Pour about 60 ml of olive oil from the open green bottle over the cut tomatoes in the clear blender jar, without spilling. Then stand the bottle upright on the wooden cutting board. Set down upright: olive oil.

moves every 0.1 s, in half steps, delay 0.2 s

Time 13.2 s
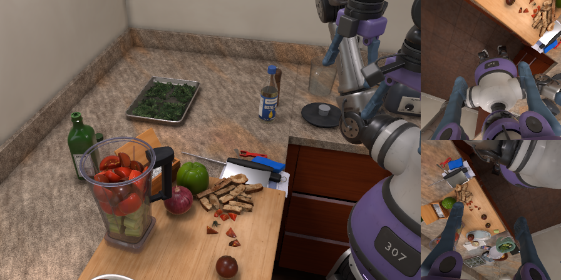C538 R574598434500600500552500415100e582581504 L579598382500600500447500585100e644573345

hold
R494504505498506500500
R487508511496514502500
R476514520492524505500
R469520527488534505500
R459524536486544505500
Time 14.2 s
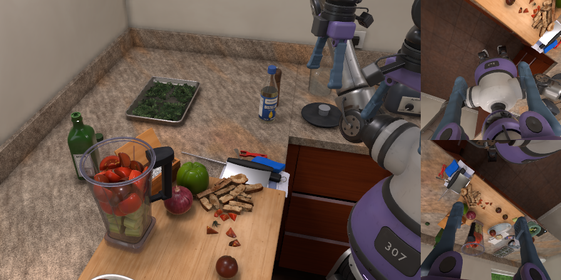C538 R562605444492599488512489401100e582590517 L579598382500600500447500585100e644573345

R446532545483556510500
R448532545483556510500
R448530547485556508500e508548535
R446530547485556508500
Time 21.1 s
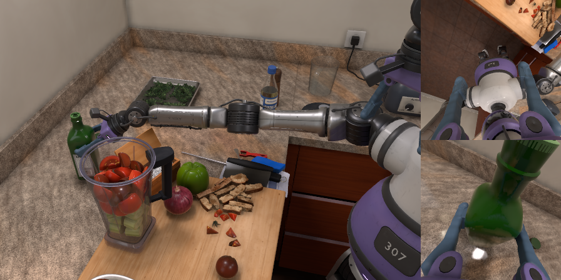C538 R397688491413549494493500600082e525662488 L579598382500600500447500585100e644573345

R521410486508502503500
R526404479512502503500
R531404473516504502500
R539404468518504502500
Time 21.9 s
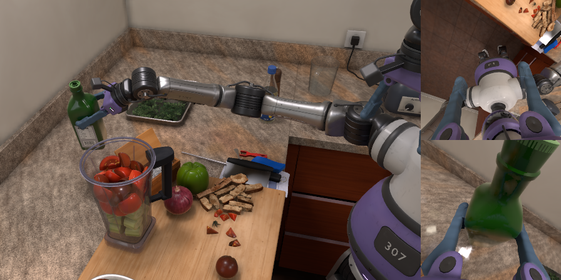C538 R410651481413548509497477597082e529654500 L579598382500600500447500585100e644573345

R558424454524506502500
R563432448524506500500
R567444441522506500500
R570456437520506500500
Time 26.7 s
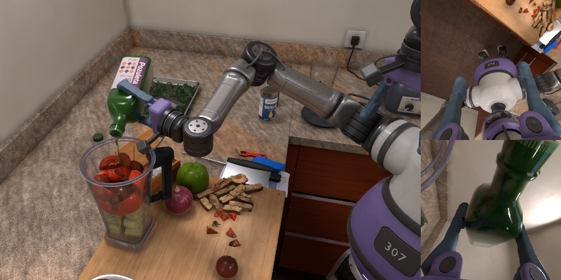C538 R448624452418490556498402479082e531619490 L579598382500600500447500585100e644573345

hold
hold
hold
hold
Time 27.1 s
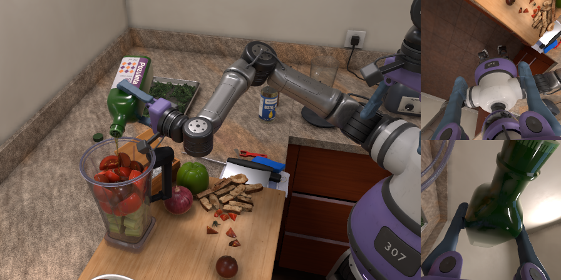C538 R448624452418490556498402479082e531619490 L579598382500600500447500585100e644573345

hold
hold
hold
hold
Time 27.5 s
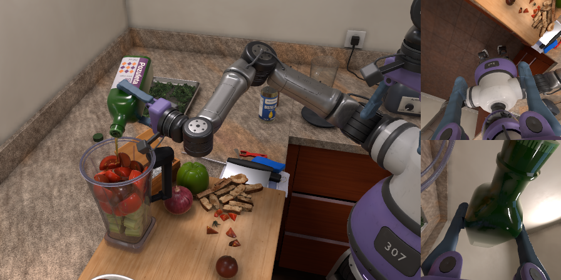C538 R448624452418490556498402479082e531619490 L579598382500600500447500585100e644573345

hold
hold
hold
hold
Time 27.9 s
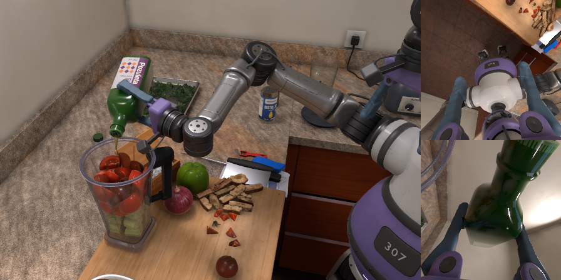C538 R448624452418490556498402479082e531619490 L579598382500600500447500585100e644573345

hold
hold
hold
hold
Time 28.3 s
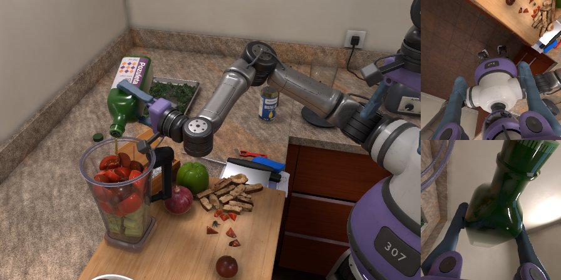C538 R448624452418490556498402479082e531619490 L579598382500600500447500585100e644573345

hold
hold
hold
hold
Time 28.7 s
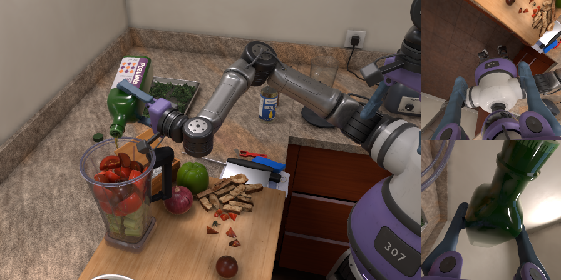C538 R448624452418490556498402479082e531619490 L579598382500600500447500585100e644573345

hold
hold
hold
hold
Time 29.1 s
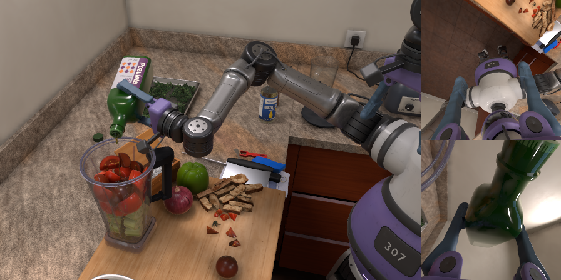C538 R448624452418490556498402479082e531619490 L579598382500600500447500585100e644573345

hold
hold
hold
hold
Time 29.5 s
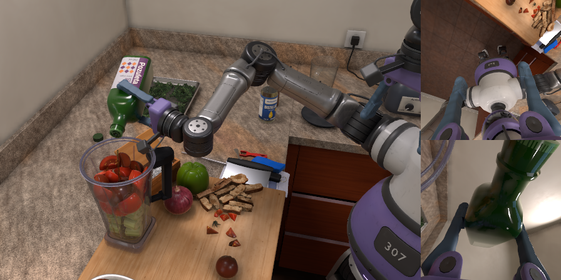C538 R448624452418490556498402479082e531619490 L579598382500600500447500585100e644573345

hold
hold
hold
R502496500500500502500
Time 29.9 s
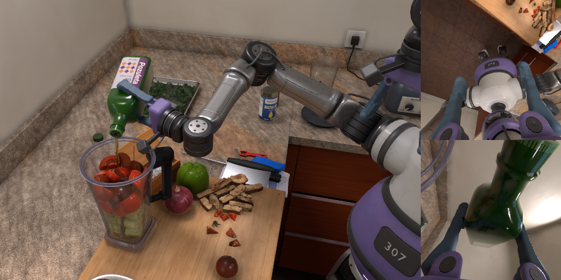C538 R448624452418490556498402479082e531619490 L579598382500600500447500585100e644573345

R502502502490500503500
R503510506478500502500
R503510508470500503500
R503506506468500505500
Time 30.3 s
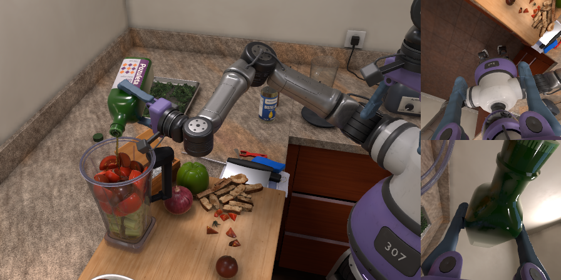C538 R448625452418493557499401486082e531620491 L579598382500600500447500585100e644573345

R502504502466500505500
R500500500466500503500
R500496498468500503500
R502494496468500505500
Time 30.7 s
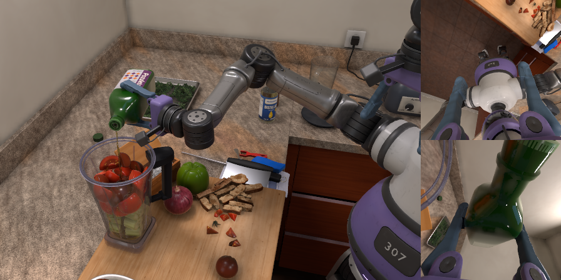C538 R448627453418508557501401516082e531622492 L579598382500600500447500585100e644573345

R501494494468500505500
R501494490468500505500
R505490485468500505500
R510482481468498505500
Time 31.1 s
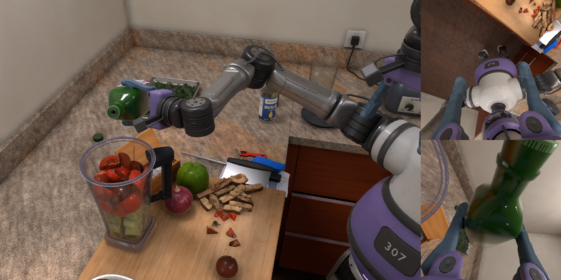C538 R448627452418519554504408539082e531623493 L579598382500600500447500585100e644573345

R525466467468496503500
R540450454468494503500e505474487
R550438441472492505500e506468483
R556436436474492503500e506470477
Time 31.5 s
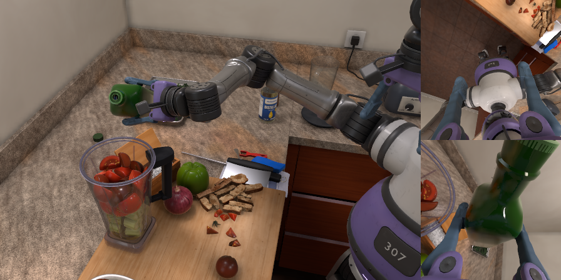C538 R453620445416532544505425565082e531621492 L579598382500600500447500585100e644573345

R560442434474492503500e503472474
R562448434474492503500e503472472
R565460429472492501500e503476472
R567472427468494501500e503480472
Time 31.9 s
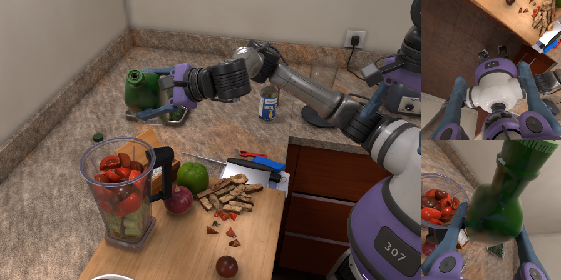C538 R464609432414539532502439579082e532616488 L579598382500600500447500585100e644573345

R563490429468494501500e508476479
R558510432468492501500e505486487
R550540439468494501500e493508493
R539566446470494499500e486524497
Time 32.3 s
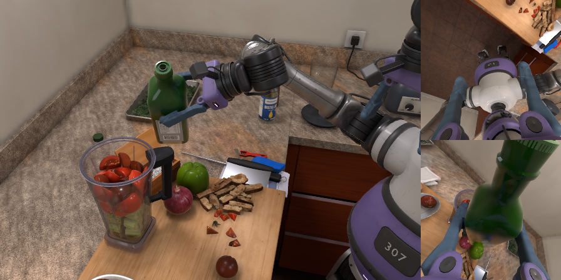C538 R479605417412545517498461592082e533610482 L579598382500600500447500585100e644573345

R526586457476494498500e482536506
R515596470480494498500e481546512
R508602479484494498500e483548516
R502602484488496499500e485546516
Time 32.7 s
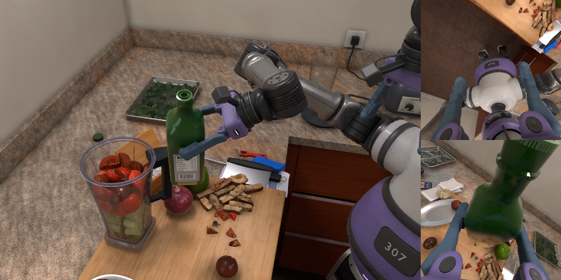C538 R487621405412548502493482598082e531615481 L579598382500600500447500585100e644573345

R501600486490496499500e485548512
R499598490492496497500e487548513
R497594492494498499500e491538509
R497588494494498499500e493536509
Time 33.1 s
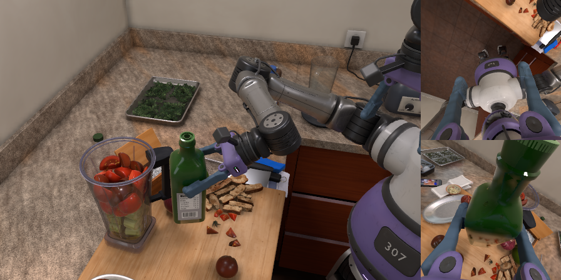C538 R487644402413548494489493599082e527626484 L579598382500600500447500585100e644573345

R498578496496498498500e493538509
R500568498498498498500e495532507
R500560498498498500500e496524504
R500552498498498500500e498518500
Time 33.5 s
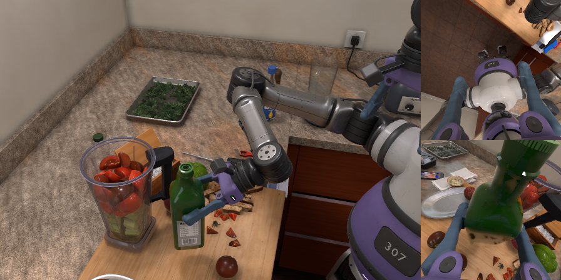C538 R486664401413548490487497599082e525635486 L579598382500600500447500585100e644573345

R500542500
R500534500
R502526500
R502516500
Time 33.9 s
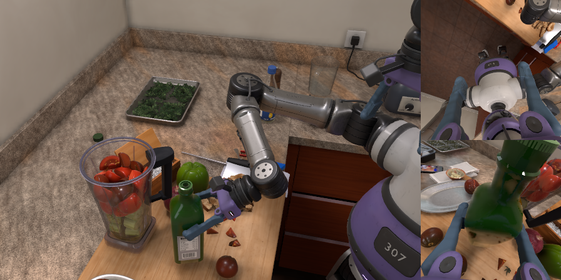C538 R485676400413548489486499599082e524641486 L579598382500600500447500585100e644573346

R502506500
R502500500498500500500
hold
hold
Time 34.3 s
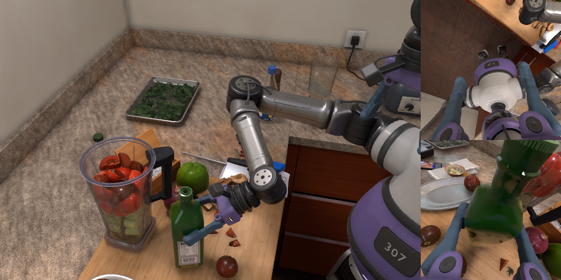C538 R485679400413549489486499599082e524642485 L579598382500600500447500585100e644573346

hold
hold
R502496500498500500500
R502502500
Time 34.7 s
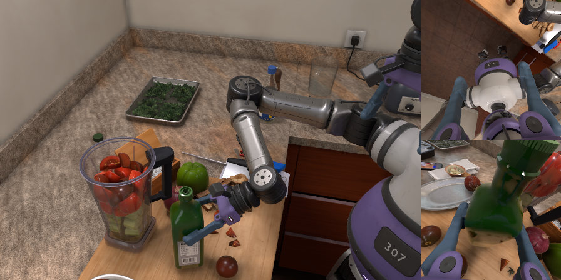C538 R485679400413549488486499599082e524642486 L579598382500600500447500585100e644573346

R502506502
R502508502
R502508500
R502508500
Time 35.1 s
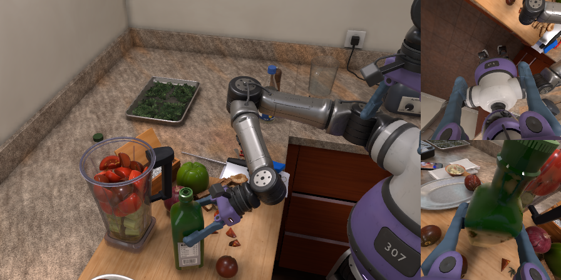C538 R485681401413548488486500599082e524643486 L579598382500600500447500585100e644573346

R500508500
R500508500
R502512500
R500498500
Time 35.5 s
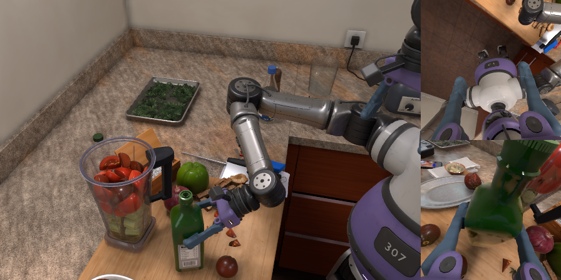C538 R485682400413549488486500599082e524644486 L579598382500600500447500585100e644573346

hold
hold
R502498500
hold
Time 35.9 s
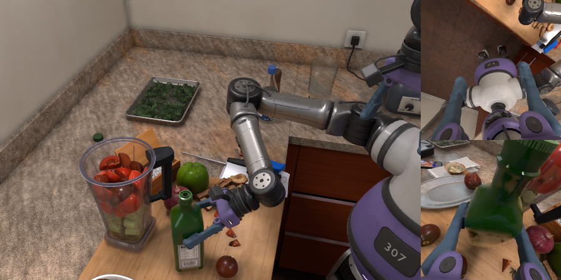C538 R485682400414549488486500599082e524644486 L579598382500600500447500585100e644573346

hold
hold
hold
R500500500500500500518
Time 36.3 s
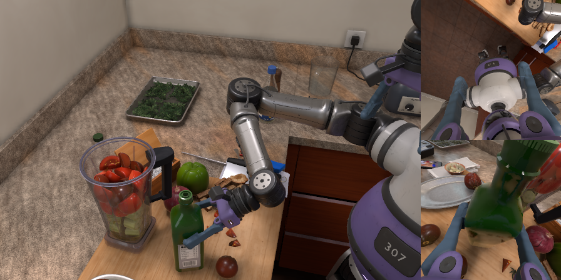C538 R485682400413549488486500599082e524644486 L579598382500600500447500585100e644573346

hold
hold
hold
R502500500
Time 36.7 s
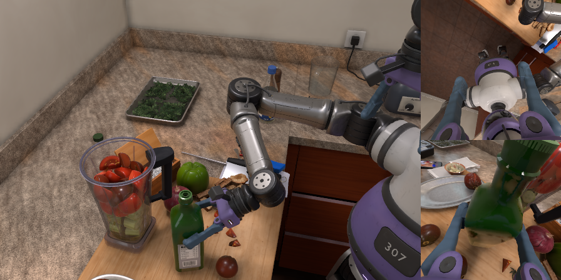C538 R485682400413549488486501599090e524644486 L579598382500600500447500585100e644573346

R512496501
R524488504
R539478506
R551470507
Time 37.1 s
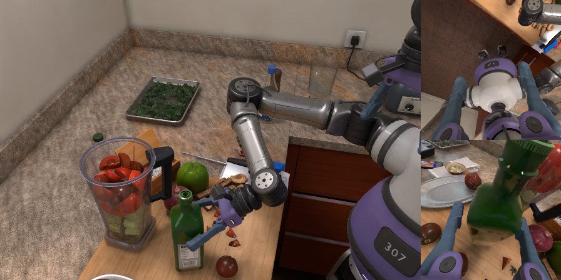C538 R488681401413549488486500599100e524644486 L579598382500600500447500585100e644573346

R561466508
R567462507e499478492
R563466508e500476484
R553470507e499480488
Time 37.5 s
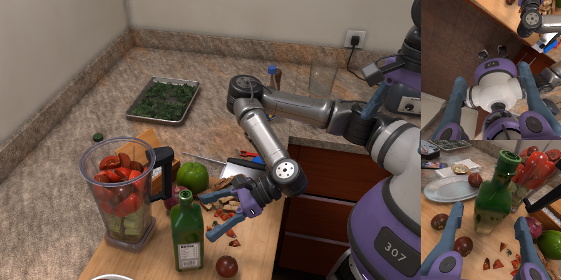C538 R499675402413549487486501599100e524642486 L579598382500600500447500585100e644573346

R539478504e501476488
R528484503e503468490
R516490502e503474494
hold
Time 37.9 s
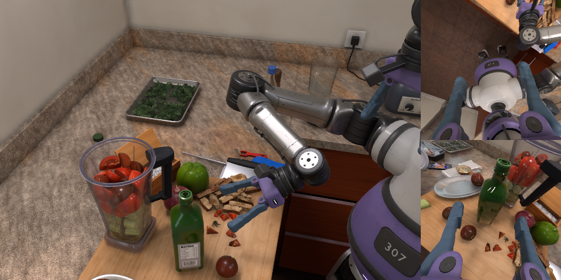C538 R511668404413548488486500599100e525635483 L579598382500600500447500585100e644573346

hold
hold
R500500500
hold
